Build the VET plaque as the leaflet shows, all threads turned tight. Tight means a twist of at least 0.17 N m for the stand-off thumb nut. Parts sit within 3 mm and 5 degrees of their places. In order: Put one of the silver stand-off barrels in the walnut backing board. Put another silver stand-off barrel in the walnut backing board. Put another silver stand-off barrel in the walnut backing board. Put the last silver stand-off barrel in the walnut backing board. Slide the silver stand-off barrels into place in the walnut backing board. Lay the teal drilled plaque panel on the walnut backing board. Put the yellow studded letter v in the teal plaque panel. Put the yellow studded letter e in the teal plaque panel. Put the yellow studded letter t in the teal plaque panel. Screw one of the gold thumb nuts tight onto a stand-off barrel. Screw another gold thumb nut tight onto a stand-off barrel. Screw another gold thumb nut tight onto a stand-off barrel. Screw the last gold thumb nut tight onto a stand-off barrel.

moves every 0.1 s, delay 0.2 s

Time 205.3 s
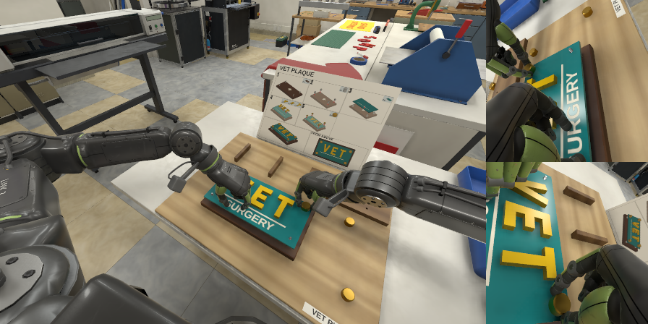C544 R546614329500600500455500589001t502535624i529558626m507545575r490541567l478540561e619558263 L498613330501600501402501522017t515475624i515430625m506457574r490460566l479461559e402563319

Rt511505498i494494497
Rt511506498i493494497 Lt500507501
Rt511507498i493493497 Li499489502
Rt511508497i494492497
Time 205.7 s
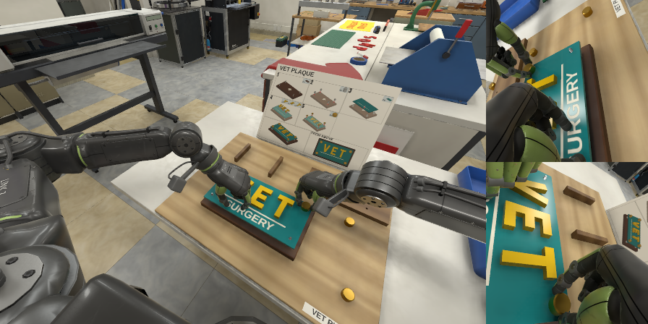C544 R546614329500600500454500589005t506533625i526560626m507545575r490541567l478540561e619558263 L498613330501600501402501522017t515476624i515430625m506457574r490460566l479461559e402563319

Ri495491497
Rt508510497 Lt499507501
Rt503498500i498503500 Li498487501
Rt502495500i499505500
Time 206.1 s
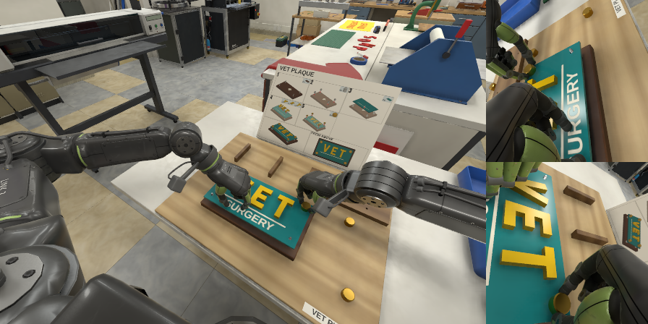C544 R546614329500600500454500589010t514529624i517563626m507545575r490541567l478540561e619558263 L498613330501600501402501522018t515476624i515431625m506457574r490460566l479461559e402563318

Rt500496500i501505500
Rt493498500i506502500 Lt499508501i498486501
Rt486503500i512498500
Rt484507500i514494500
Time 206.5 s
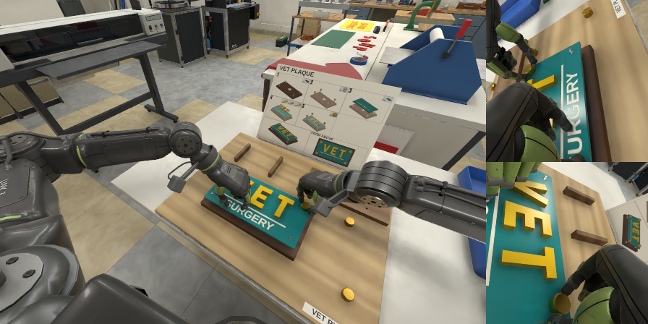C544 R546614329500600500455500589016t517525624i515567626m507545575r490541567l478540561e619558263 L498613330501600501402501522018t515476624i515431625m506457574r490460566l479461559e402563318

Rt489508500i510492500 Li499486501
Rt498509499i503492499
Rt505510499i496490498 Lt500509501i499486501
Rt508510499i494490498
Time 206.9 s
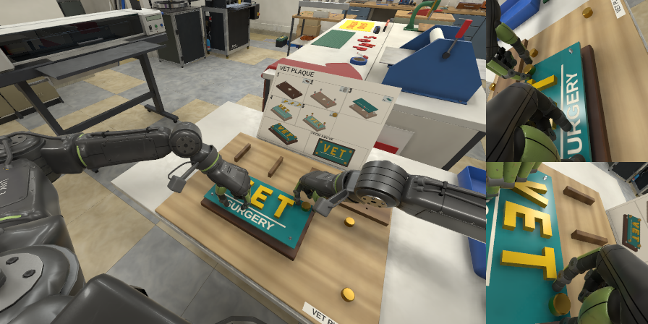C544 R546614329500600500455500589009t500530625i530563626m507545575r490541567l478540561e619558263 L498613330501600501402501522018t515476624i515430625m506457574r490460566l479461559e402563319

Rt509505500i495493498
hold
Rt509505499i495494497
Rt510505499i494494497
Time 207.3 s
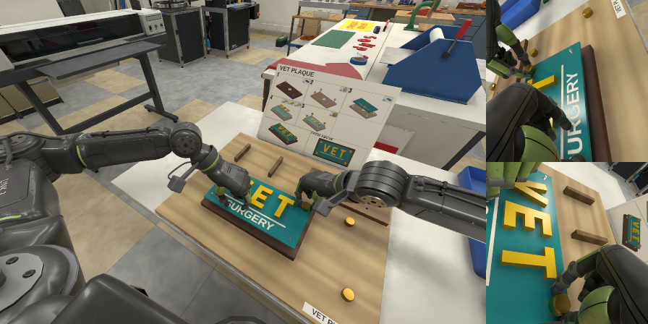C544 R546614329500600500455500589001t502535624i528558626m507545575r490541567l478540561e619558263 L498613330502600501402501522019t515476624i515429625m506457574r490460566l479461559e402563318

Rt511505498i493493497
Rt512506498i494493497
Rt511508497i494492497
Rt510509497i495491497 Li499489501
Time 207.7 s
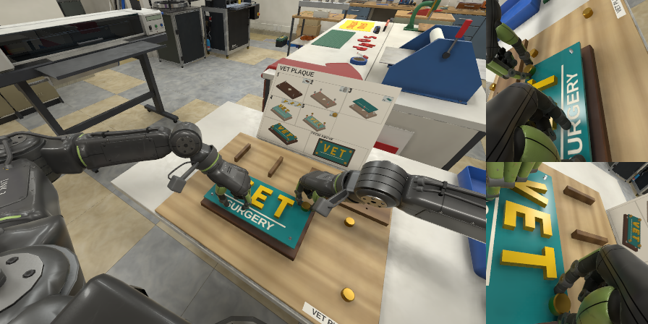C544 R546614329500600500454500589006t506532625i523562626m507545575r490541567l478540561e619558263 L498613330502600501402501522019t515477624i515428625m506457574r490460566l479461559e402563318

Rt508510497
Rt503499500i498501500
Rt502496500i499504500 Li499490501
Rt500495500i499504500
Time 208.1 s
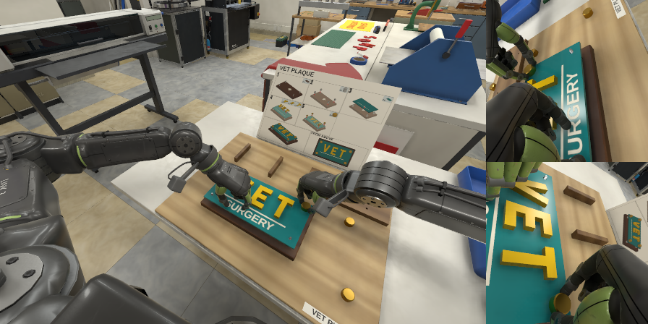C544 R546614329500600500454500589010t516529624i515564626m507545575r490541567l478540561e619558263 L498613330502600501402501522019t515477624i515428625m506457574r490460566l479461559e402563318

Rt496497500i504503500
Rt489500500i510500500
Rt485505500i515495500
Rt486508500i513493500 Li499491501
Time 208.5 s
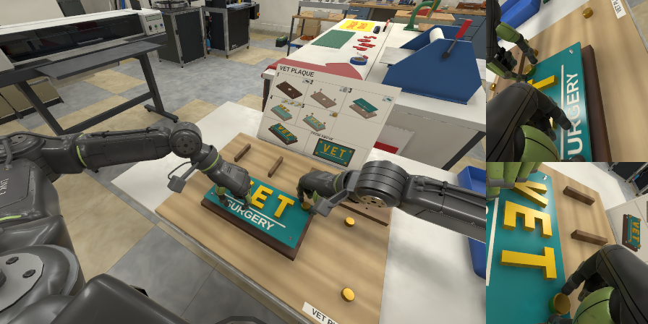C544 R546614329500600500455500589017t516525625i515568626m507545575r490541567l478540561e619558263 L498613330502600501402501522020t515477624i515428625m506457574r490460566l479461559e402563318

Rt494509499i506492499
Rt502510499i498491498
Rt508511499i494489498 Lt500509501
Rt509506500i494492498
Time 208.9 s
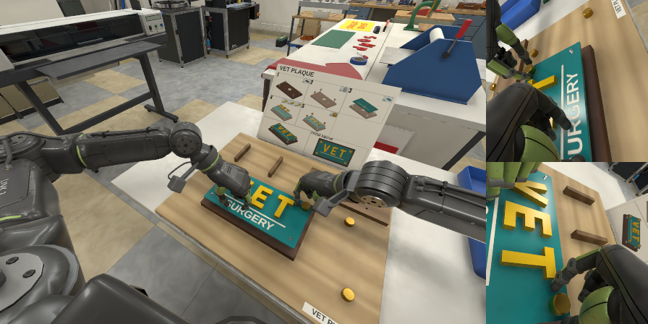C544 R546614329500600500455500589007t500531625i531561626m507545575r490541567l478540561e619558263 L498613330502600501402501522020t515477624i515428625m506457574r490460566l479461559e402563318

Li499492501
Rt509505499i495493497
Rt509505498i494494497
Rt511505498i494494497
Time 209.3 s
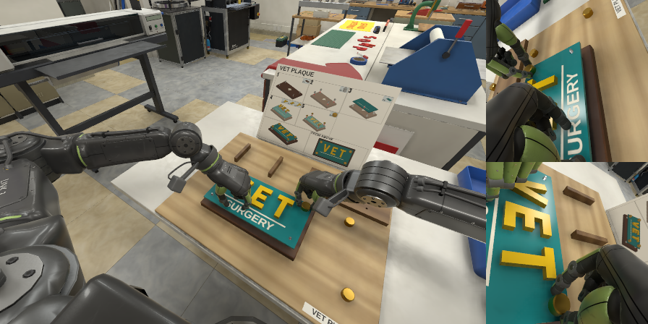C544 R546614329500600500455500589002t503535625i528559626m507545575r490541567l478540561e619558263 L498613330502600501402501522020t515477624i515428625m506457574r490460566l479461559e402563319

Rt511506498i493493497
Rt512507498i494492497 Li499492501
R500500500i494491497
Rt509510497
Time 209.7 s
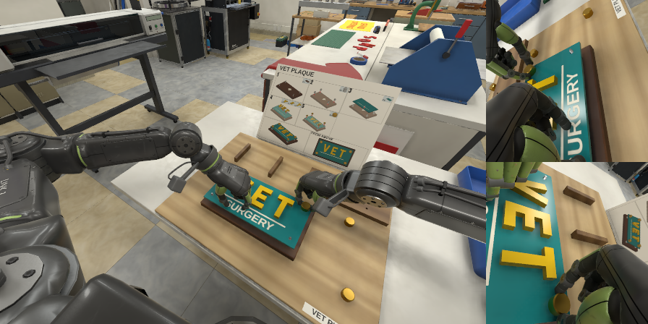C544 R546614329500600500455500589008t508531624i523562626m507545575r490541567l478540561e619558263 L498613330502600501402501522020t515477624i515429625m506457574r490460566l479461559e402563318

Rt505500500i497500500 Li499493501
Rt503498500i499503500 Lt500508502
Rt502496500i499504500
Rt498497500i501503500
